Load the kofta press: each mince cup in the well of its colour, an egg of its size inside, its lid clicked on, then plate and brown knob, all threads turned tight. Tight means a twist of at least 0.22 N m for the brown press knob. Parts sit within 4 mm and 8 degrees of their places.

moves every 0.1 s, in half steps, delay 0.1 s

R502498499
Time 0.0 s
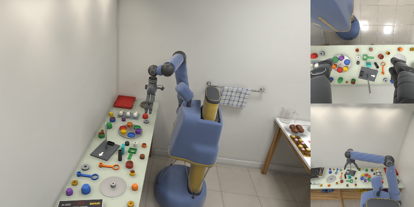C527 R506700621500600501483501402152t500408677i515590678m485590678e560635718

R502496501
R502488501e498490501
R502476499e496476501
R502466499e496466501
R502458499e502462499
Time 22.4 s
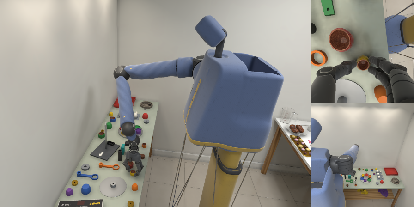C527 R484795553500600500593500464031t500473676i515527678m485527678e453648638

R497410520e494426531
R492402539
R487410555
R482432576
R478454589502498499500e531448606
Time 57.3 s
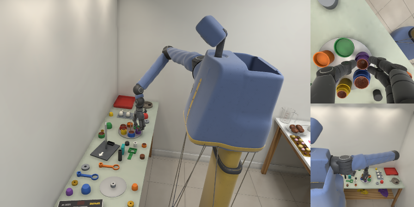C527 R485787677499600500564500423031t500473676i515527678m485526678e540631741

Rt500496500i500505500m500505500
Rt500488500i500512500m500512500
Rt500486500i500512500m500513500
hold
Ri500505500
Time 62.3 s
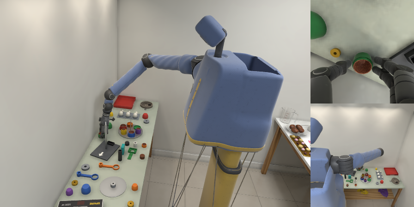C527 R409796658480598491540499408057t500460676i515539678m485539678e498644715

Rt500505500i500496500m500495500
Rt500500501i500496500m500499500
Rt500501500i500501500
Rt500504499i500499500m500497499
Rt500508498i500497499m500494498
Rt500509498i500494499m500493498
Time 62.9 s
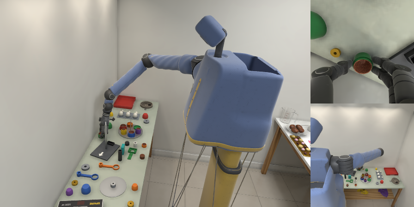C527 R409796658480598491539499408051t500463677i515536678m485536678e498644715

R502484499
R502464499m500493499
R507438501501498502500
R515416503502494499500e517456523
R526404513500484500500e530442534
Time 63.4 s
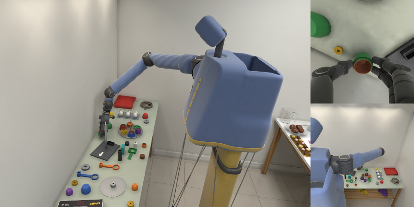C527 R409789659480598491540500408049t500464677i515535678m485536678e500641717

R543410524500474500500
R558426539499464498500
R564442549499456498500
R569458560499452498500
R574474564501450497500
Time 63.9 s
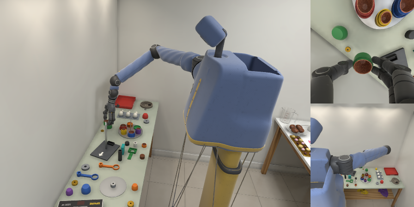C527 R421768667483597486563500423049t500464677i515535678m485536678e515627730

R572480565500448500500
R575482566500446500500e565478531
R579482566500446500500
R581482560500446500500
R585492551501446497500
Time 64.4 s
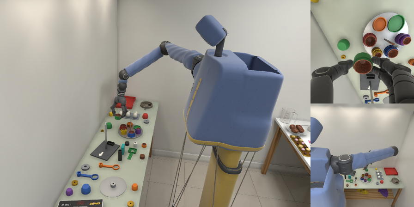C527 R441762686491597479593501463049t500464677i515535678m485536678e535620740

R588504543501446497500
R589518529500448500500
R592532518500450500500
R591540507502452499500
R587546496502454499500e511506503
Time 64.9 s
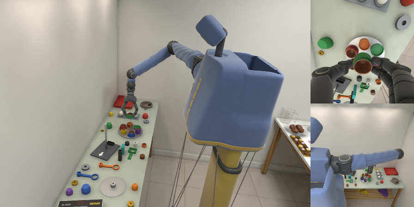C527 R466766697502597478599501512049t500464677i515535678m485536678e550621745

R571554488500462500500
R543562490500476500500
R520554496502490499500
R507534496
R503514496500500500500
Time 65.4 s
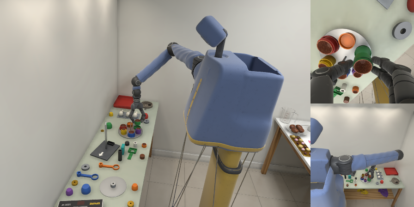C527 R481782695509598480592500540049t500464677i515535678m485536678e549624744

R504502498
hold
hold
hold
hold
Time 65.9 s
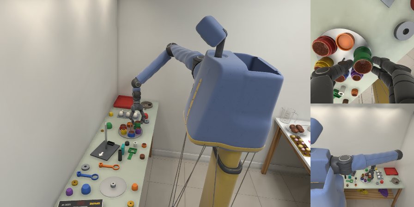C527 R481784695509598480591500540049t500464677i515535678m485536678e548625744

hold
R499510498e496518497
R497524499e493530495
R501534502e487526493
R502532499e480516493
